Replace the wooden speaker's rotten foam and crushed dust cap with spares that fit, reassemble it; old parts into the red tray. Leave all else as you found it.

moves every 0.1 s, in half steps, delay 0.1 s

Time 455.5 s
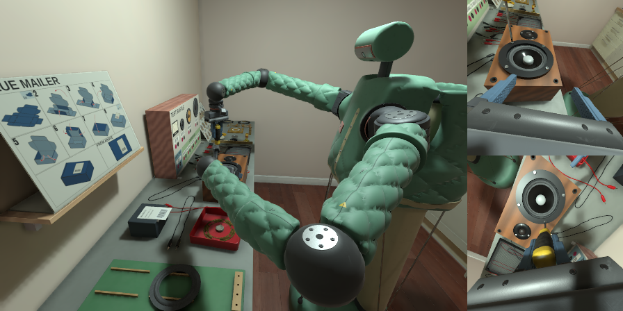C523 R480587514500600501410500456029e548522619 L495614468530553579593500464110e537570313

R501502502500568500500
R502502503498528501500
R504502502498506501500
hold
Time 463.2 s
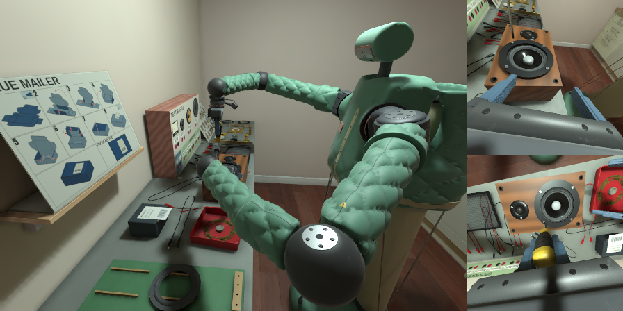C523 R481582512500600501507501400029e547527619 L495614468530553579593500464110e537570313

R526492473497388499500
R525494471499388498500
R526496469500388500500
R526496466500388500500e479516480
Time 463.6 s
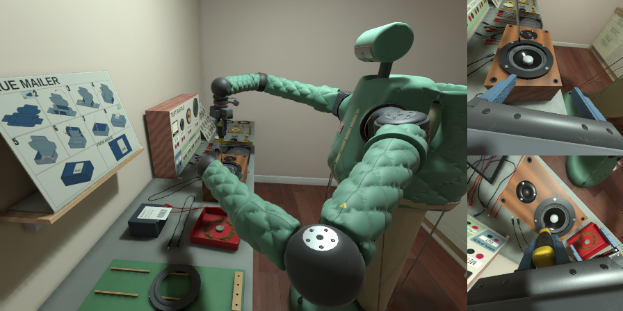C523 R486581506500600500580500440029e545529617 L495614468530553579593500465110e538570313

R527496468500390500500e479510476
R529498467500390500500e480514477
R531498466500390500500
R529498467500388500500
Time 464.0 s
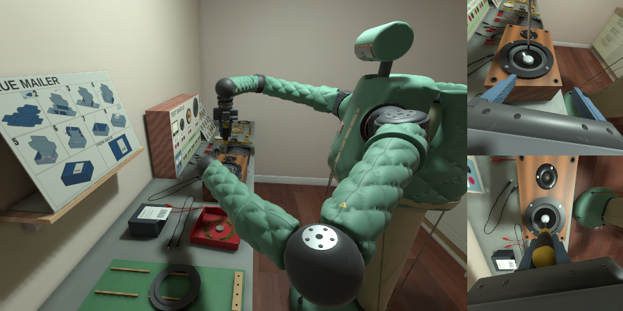C523 R492581497499600500595501532029e541532613 L495614468530553579593500464110e537570313

R526500469499388498500
R527500470499388498500e479518473
R526500473500390500500e481514476
R522500475500388500500e481516476
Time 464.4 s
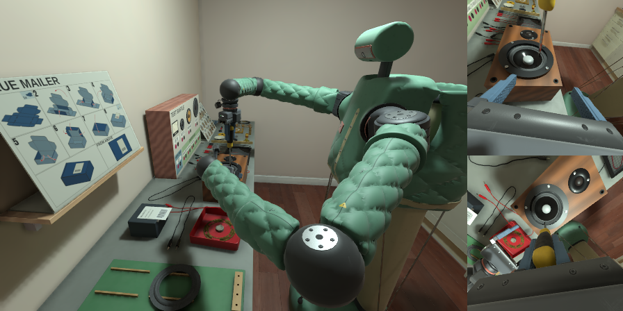C523 R497582490500600499548500588029e538534609 L495614468530553579593500464110e537570313

R520500479500388500500e483520480
R516500484500386500500e486524485
R512498488500390500500e487520482
R509498495500412500500e492516491
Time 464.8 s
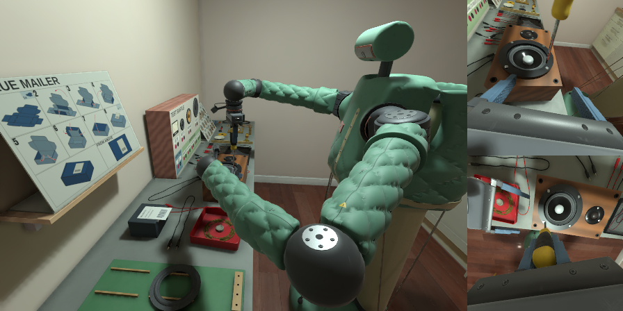C523 R501582485500600500455500589029e535538605 L495614468530553579593500464110e537570313

R506496499500438500500
R504496500500464500500
hold
hold
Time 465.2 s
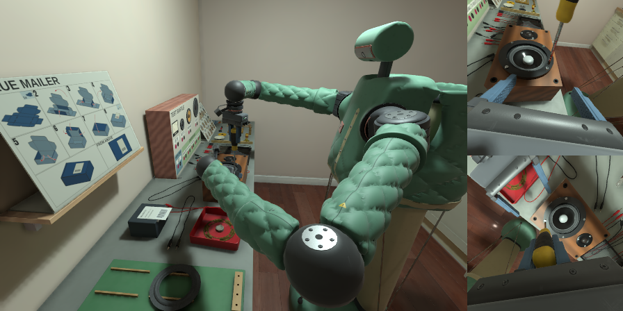C523 R502582484500600500424500565029e534539605 L495614468530553579593500464110e537570313

hold
R501504502
R501512502
R504516502
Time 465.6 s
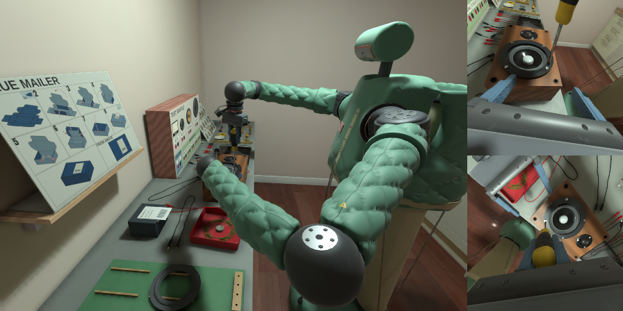C523 R501584484500600500424500565029e534540605 L495614468530553579593500464110e537570313

R504514502500506500500
R502508503500546500500
R502504503500588500500
R504502502500606500500e500494500
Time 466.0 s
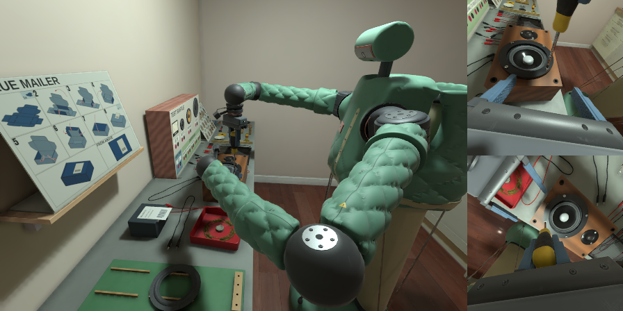C523 R501586484500600500450500587029e535541605 L495614468530553579593500464110e537570313

R504502502500612500500
R503502501500612500500
R501502502500610500500
R502502503500612500500e499496498
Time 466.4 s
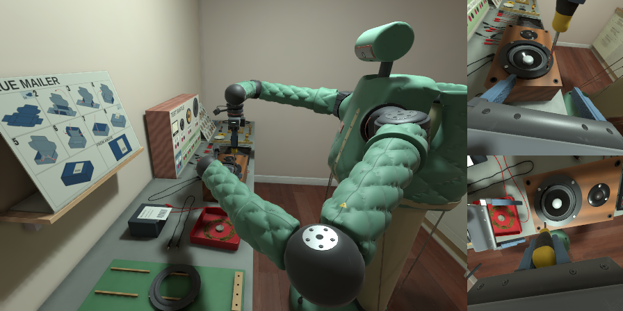C523 R501586484500600500530500595029e535538605 L495614468530553579593500464110e537570313

R502502503498614501500
R504502502498612501500e500492496
R504502502501610502500
R504502502500612500500
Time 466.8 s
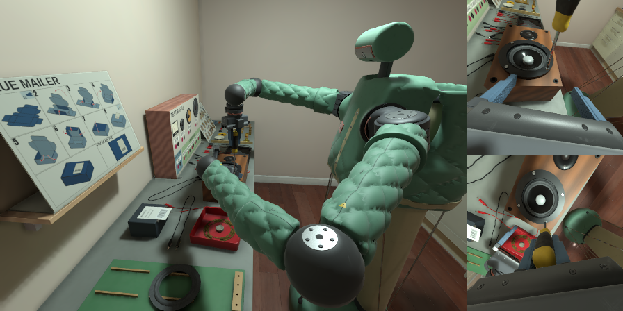C523 R501586484500600500586500550029e535535606 L495614468530553579593500464110e537570313

R504502502500612500500
R504502502500612500500e499490498
R504502502500610500500
R504502502500612500500
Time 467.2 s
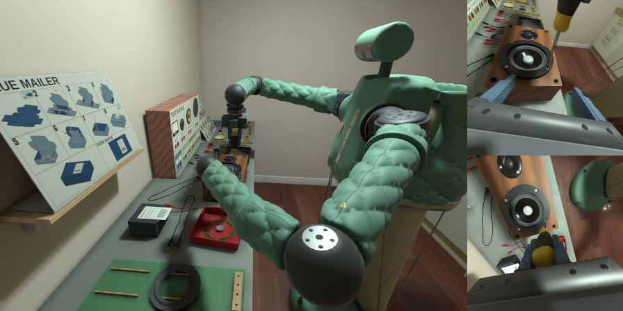C523 R502586484500600500591500459029e536531606 L495614468530553579593500464110e537570313

R504502502501610502500
R503502501500610500500e498486492
R503502501500610500500
R503502501500612500500
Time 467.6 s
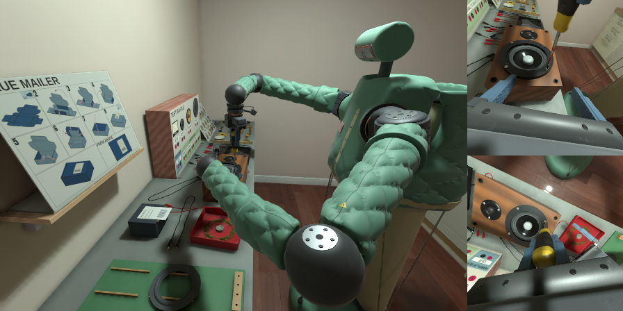C523 R502586484500600500531500405029e536528605 L495614468530553579593500464110e537570313

R504502502500610500500
R504502502500610500500
R504502502500612500500e498486492
R503502501500610500500
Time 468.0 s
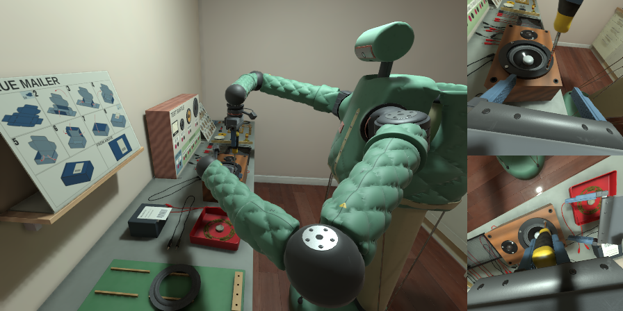C523 R502586484500600500450500413029e537524605 L495614468530553579593500464110e537570313

R503502501500610500500
R501500502500608500500
R501494502500566500500
R504486502500510500500
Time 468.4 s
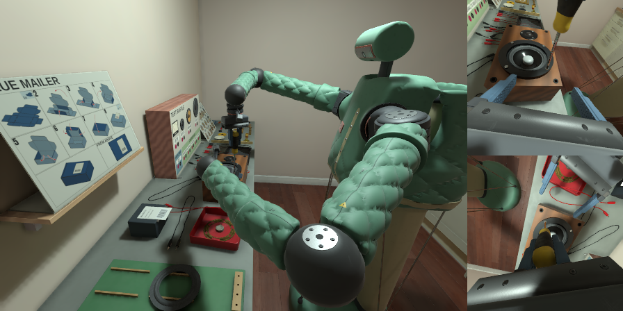C523 R501586484500600500406500466029e537521605 L495614468530553579593500464110e537570313

R504484502500456500500e497502495
R504490502500416500500e494512494
R504496502500396500500
R504496502500392500500
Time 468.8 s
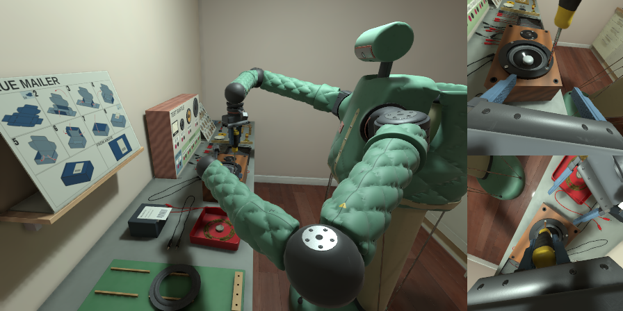C523 R502584484500600501429501430029e537521605 L495614468530553579593500464110e537570313

R503498501500390500500
R501498502500394500500e492522495
R502496503500392500500
R504496502498392501500
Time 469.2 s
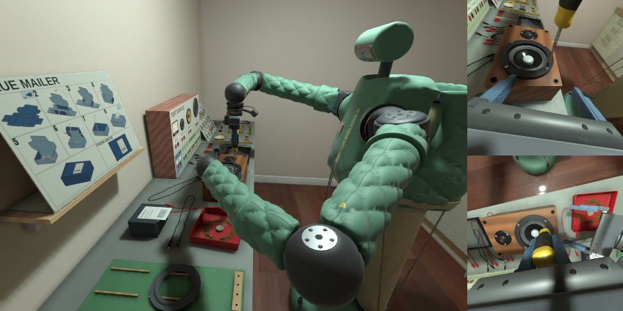C523 R501584484500600501514501401029e536526605 L495614468530553579593500464110e537570313

R504498502498392501500
R502498503500392500500e495522499
R501498502500390500500
R503496501500394500500
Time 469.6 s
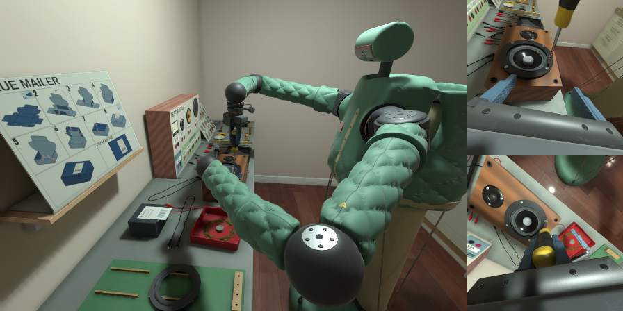C523 R502584485499600500576501435029e536530606 L495614468530553579593500464110e537570313

R503498501500392500500
R501496502500390500500e495516496
R502498503500392500500
R504496502500394500500
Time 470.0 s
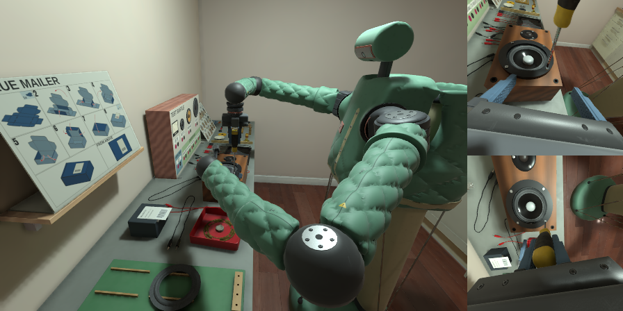C523 R501584485499600500598501522029e536534606 L495614468530553579593500464110e537570313

R503498501500392500500
R502496499500390500500e493516492
R503498501500390500500
R503496501500392500500
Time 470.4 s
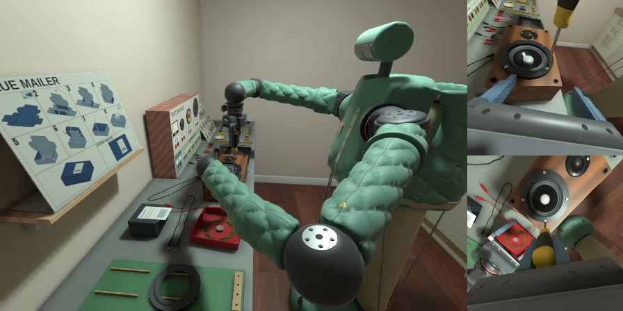C523 R501584484500600499559501581029e535536606 L495614468530553579593500464110e537570313

R504498502500392500500
R503496501500392500500e495514496
R503498501500392500500
R503504501500426500500
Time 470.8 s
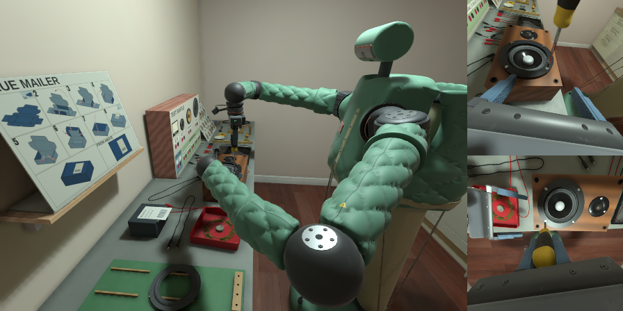C523 R501584484500600500470501595029e535540605 L495614468530553579593500464110e537570313

R504512502500470500500
R502510503
R503502501500502500500
R503500501500534500500
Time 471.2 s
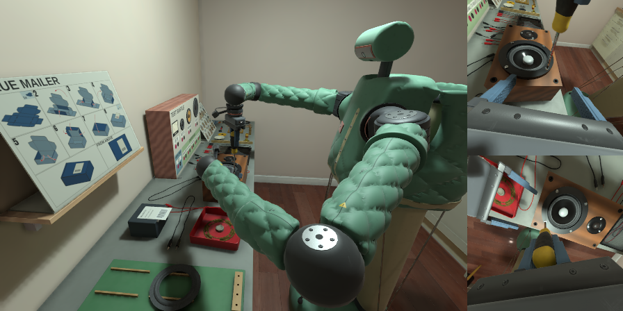C523 R501586484500600500458500591029e535541605 L495614468530553579593500464110e537570313

R503500501500578500500
R502500503500604500500e500494500
R502500503500612500500
R504500502500612500500
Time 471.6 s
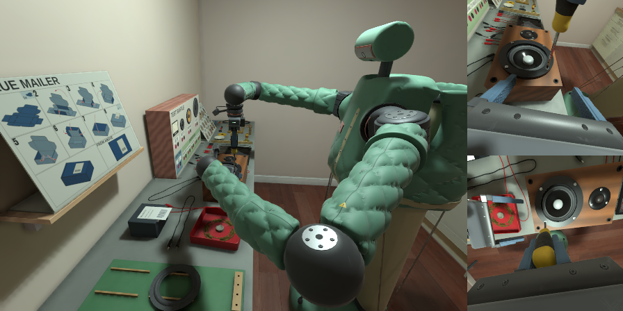C523 R501586484500600500515500599029e535540605 L495614468530553579593500464110e537570313

R504500502501608502500
R504500502500608500500e499496498
R504500502500608500500
R504500502500606500500
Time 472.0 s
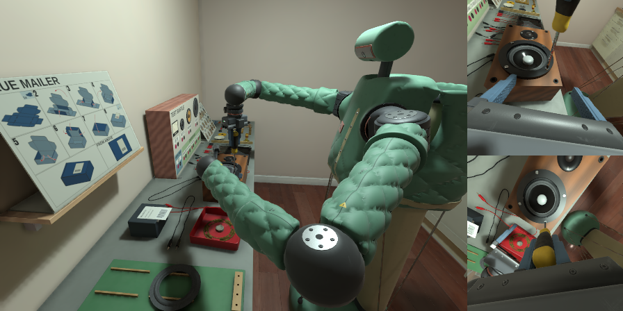C523 R501586484500600500587500548029e535537606 L495614468530553579593500464110e537570313

R504500502500608500500e499494498
R504500502500606500500
R504500502501604502500
R504500502500606500500e498490492
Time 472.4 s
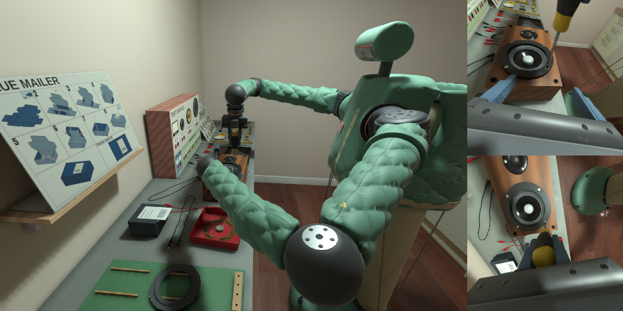C523 R502586484499600500595501470029e536535606 L495614468530553579593500464110e537570313

R501500502500606500500
R503502501500606500500
R504502502501606502500
R504500502501610502500e497490495
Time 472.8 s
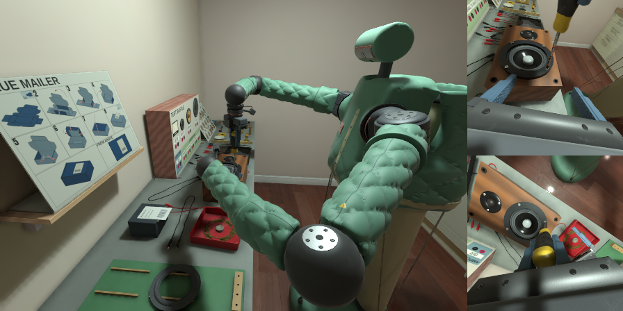C523 R502586484499600500554500416029e536532606 L495614468530553579593500464110e537570313

R501500502500612500500
R503502501500610500500e497486490
R503502501500610500500
R503500501500612500500
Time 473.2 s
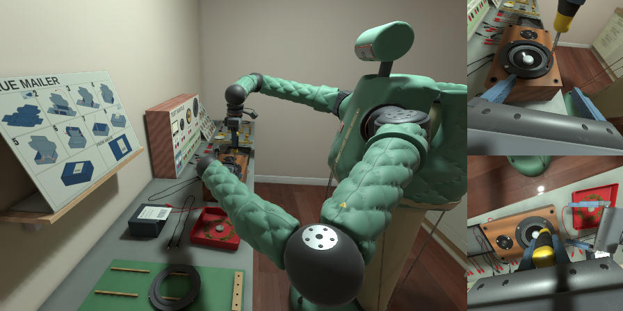C523 R502586484500600500473500404029e536528605 L495614468530553579593500464110e537570313

R503500501500610500500
R503502501500610500500
R504502502500598500500e499488494
R504500502500560500500
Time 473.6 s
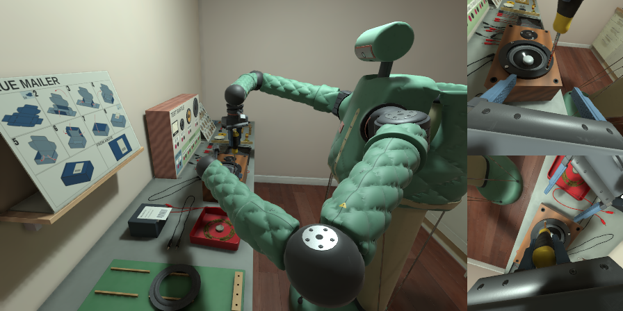C523 R502586484500600500411500455029e536525605 L495614468530553579593500464110e537570313

R503500501500520500500
hold
hold
R504492502500490500500
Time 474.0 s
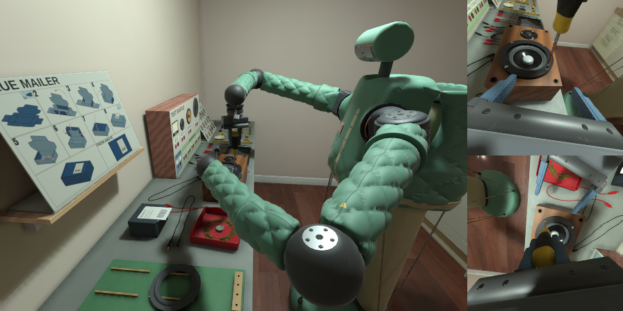C523 R501586484500600500404501471029e537523605 L495614468530553579593500464110e537570313

R504486502500476500500
R504486502500442500500
R503492501500408500500
R504496502500396500500
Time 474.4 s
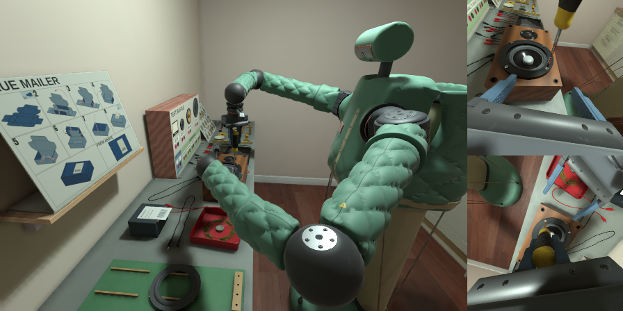C523 R502585484500600501425501434029e537525605 L495614468530553579593500464110e537570313

R504496502500392500500e494520497
R504498502498392501500
R503498501498390501500
R504498502500390500500
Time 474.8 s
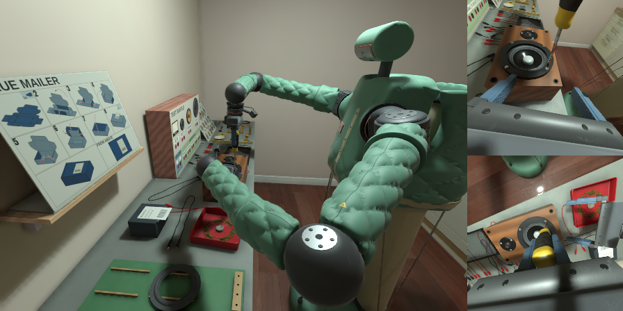C523 R502585484500600500487500401029e536527605 L495614468530553579593500464110e537570313

R502496503500390500500e494520494
R501496502500390500500
R501496502500394500500
R503498501500390500500
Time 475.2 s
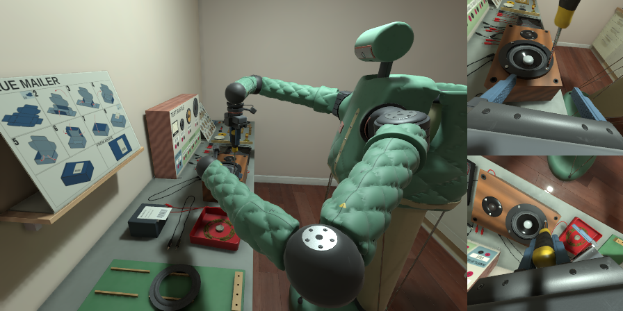C523 R502584484500600500565501424029e536531606 L495614468530553579593500464110e537570313

R504498502500392500500e495518496
R504498502500390500500
R501496502500392500500
R501496502500392500500
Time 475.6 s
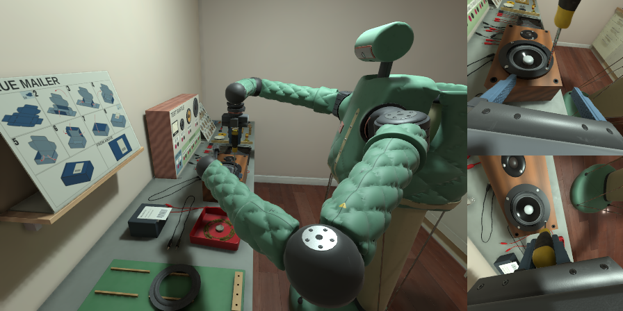C523 R502585484499600500600501495029e536534606 L495614468530553579593500464110e537570313

R501496502500392500500e495518496
R503498501500392500500
R503498501500390500500
R503498501500392500500e496516498
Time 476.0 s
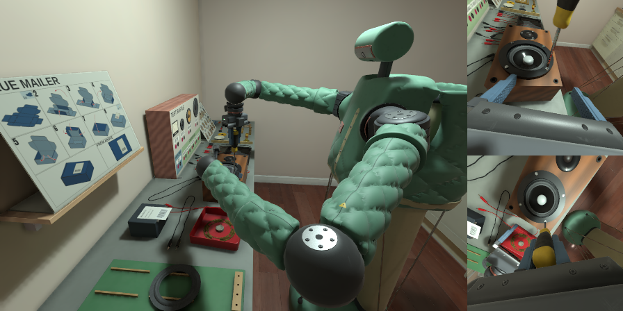C523 R501585484499600500571501571029e535538606 L495614468530553579593500464110e537570313

R503496501500394500500
R503496501502392499500
R503498501502392499500
R503498501500396500500
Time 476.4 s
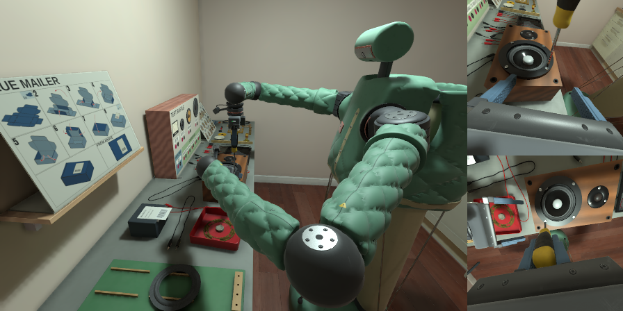C523 R501584484500600500497500600029e535540605 L495614468530553579593500464110e537570313

R504504502500432500500e497512495
R504512502500476500500
R503508501
R503502501500506500500
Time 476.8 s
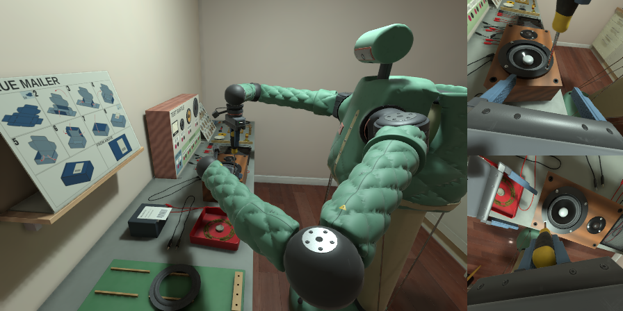C523 R501586484500600500457500590029e534543605 L495614468530553579593500464110e537571313

R504502502500542500500
R502502503500586500500
R502502503500604500500
R502502503500610500500e498494497
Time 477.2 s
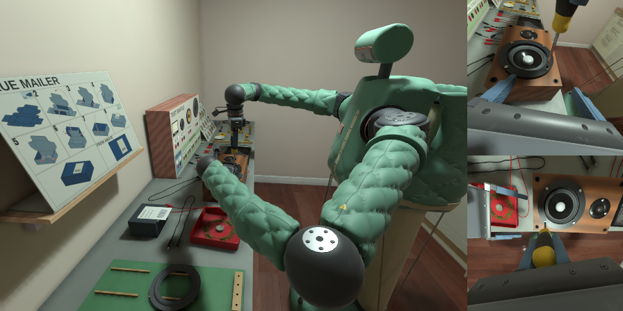C523 R501586484500600500507500600029e535542605 L495614468530553579593500464110e537571313

R504502502500610500500
R504502502500608500500
R504502502500606500500
R504502502500606500500
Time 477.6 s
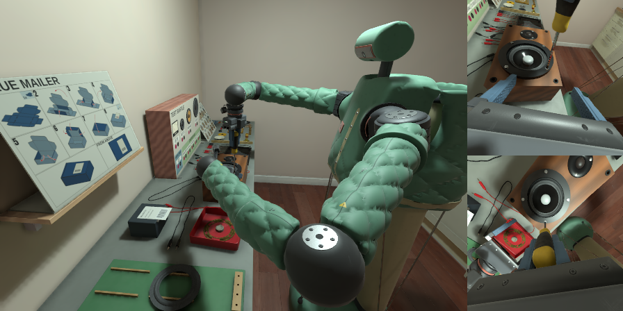C523 R501586484500600500570500571029e535540606 L495614468530553579593500464110e537570313

R504502502500608500500e499494498
R504502502500604500500
R504502502500608500500
R504502502500608500500
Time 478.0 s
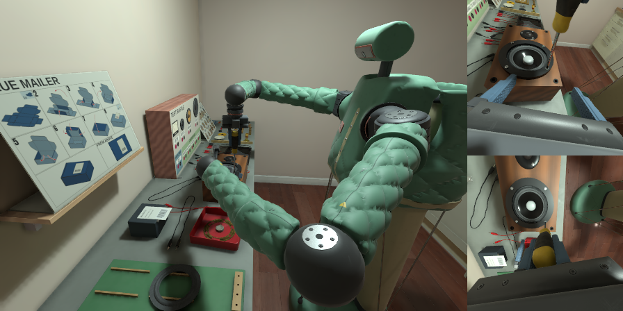C523 R502586484500600500599500487029e535537606 L495614468530553579593500464110e537570313

R504502502500604500500e499494498
R504502502500606500500
R503502501501606502500
R503502501500606500500e498492497
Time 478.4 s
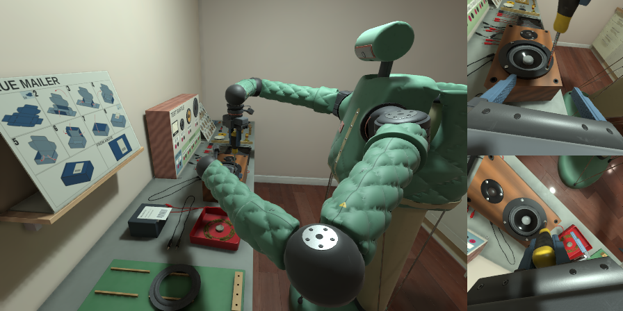C523 R502586484499600500568500426029e536535606 L495614468530553579593500464110e537570313

R503502501500606500500
R504502502500606500500
R504502502500610500500
R503502501500612500500
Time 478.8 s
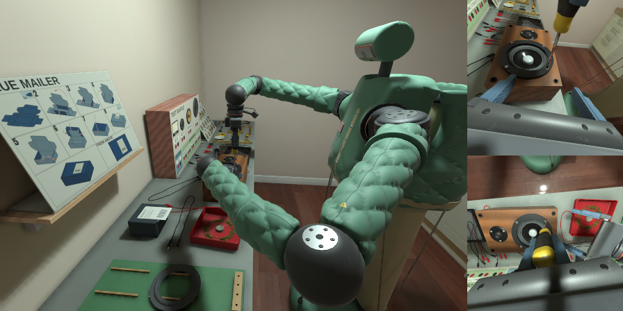C523 R502586484500600500484500401029e536531606 L495614468530553579593500464110e537570313

R503502501500612500500e497486490
R503502501500610500500
R503502501500610500500
R503500501500598500500
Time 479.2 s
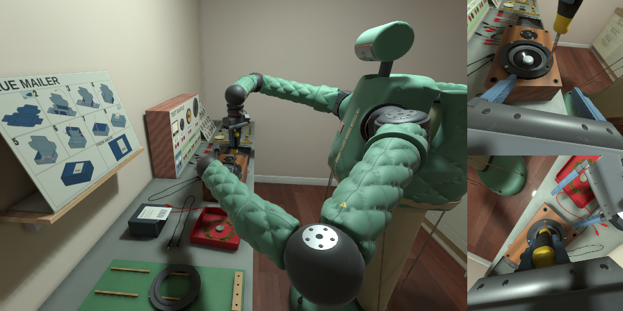C523 R502586484500600501416500446029e536527605 L495614468530553579593500464110e537570313

R502492503500552500500
R502486503500494500500
R504486502500442500500
R505492501500408500500e494514494
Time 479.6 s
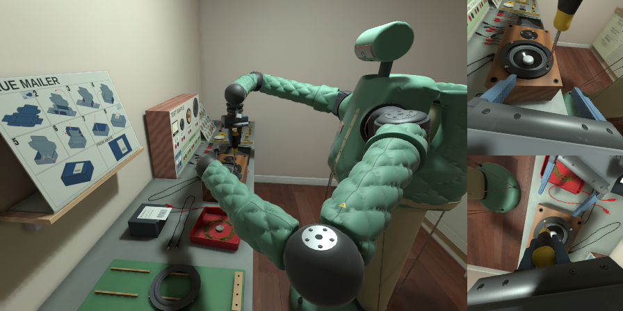C523 R502585484500600501414500448029e536527605 L495614468530553579593500464110e537570313

R504496502500394500500
R503496501500390500500
R503496501500390500500
R502498503500394500500
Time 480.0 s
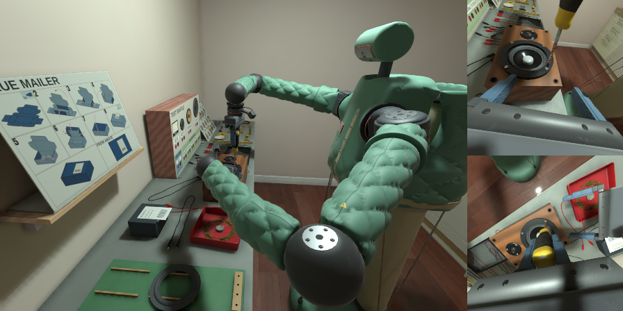C523 R502585484500600501480501402029e536531605 L495614468530553579593500464110e537570313

R502498503500394500500e497520502
R504496502500392500500
R504496502500390500500
R501498502500390500500
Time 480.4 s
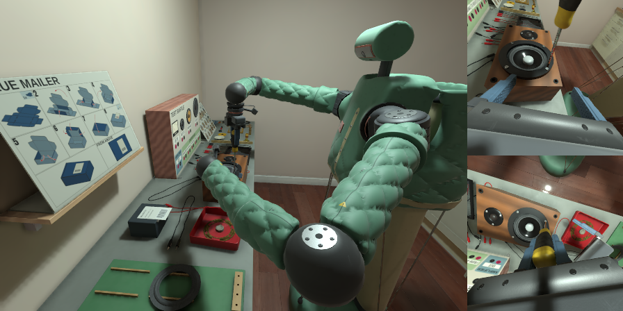C523 R502584484499600501549501413029e535533605 L495614468530553579593500464110e537570313

R501498502500392500500e496518498
R501498502500392500500
R501496502500392500500
R504496502499392498500
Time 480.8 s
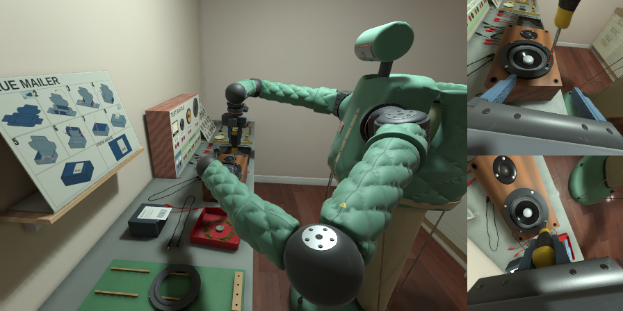C523 R501585484499600500597501477029e535536606 L495614468530553579593500464110e537570313

R504498502499394498500e496518498
R501498502500390500500
R503496501500390500500
R503498501500394500500
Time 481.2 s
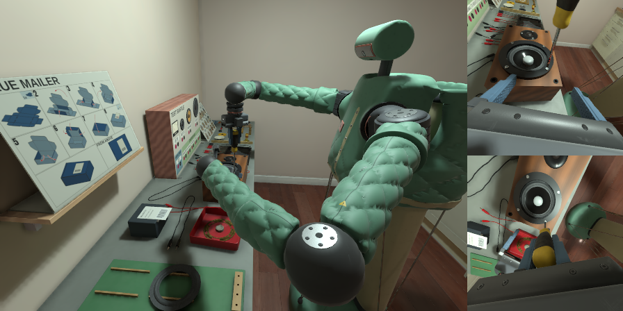C523 R501585485500600500583500556029e535539606 L495614468530553579593500464110e537569313

R503496501500392500500e495512491
R503496501500390500500
R503496501500392500500
R503496501500392500500
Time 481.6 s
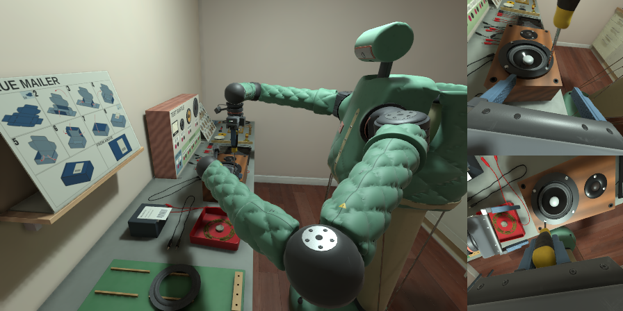C523 R501585484500600500516500599029e535541605 L495614468530553579593500465110e537570313

R503498501500398500500e495510491
R503498501500438500500
R503496501500478500500
hold
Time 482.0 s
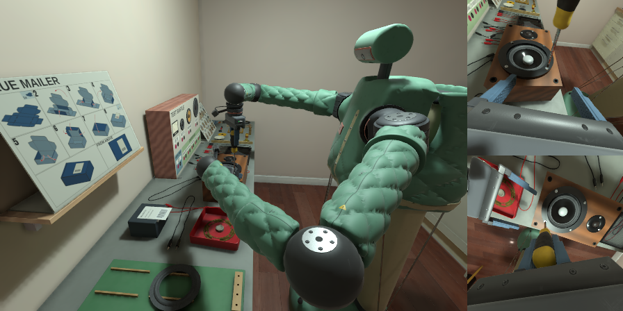C523 R501585484500600500457500591029e534543605 L495614468530553579593500464110e537571313

R504498502
hold
hold
R503506501
R503512501
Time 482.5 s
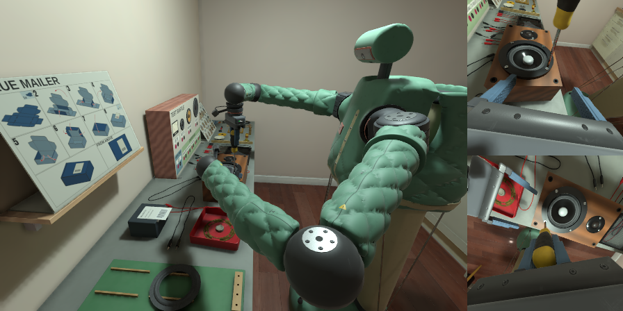C523 R501585484500600500458500591029e534543605 L495614468530553579593500464110e537571313

R504508502
R504502502500506500500
R504502502500546500500
R502502503500588500500
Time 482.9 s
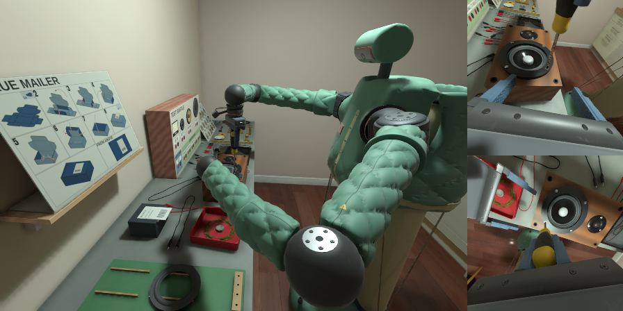C523 R501586484500600500472500596029e534544605 L495614468530553579593500464110e537571313

R502502503500604500500
R502502503500608500500e499496498
R504502502500608500500
R504502502500606500500
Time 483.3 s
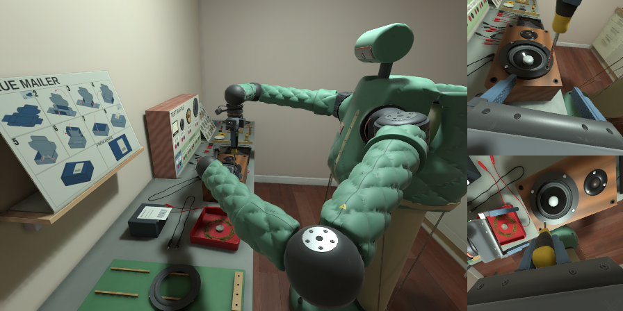C523 R501586484500600500539500592029e535542605 L495614468530553579593500464110e537571313

R504502502500608500500e500494500
R502502503500606500500
R504502502500608500500
R504502502500608500500
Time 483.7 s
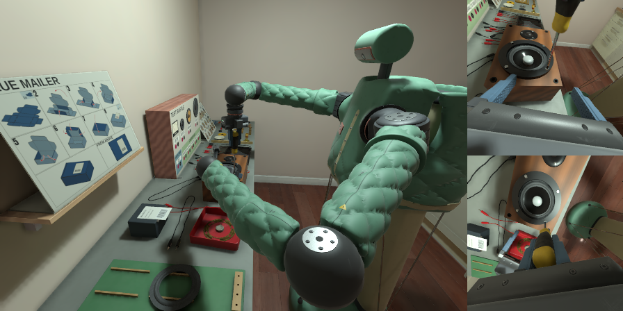C523 R501586484500600500593500536029e535540606 L495614468530553579593500464110e537571313

R504502502500608500500e499494498
R504502502500608500500
R504502502500606500500
R504502502500608500500
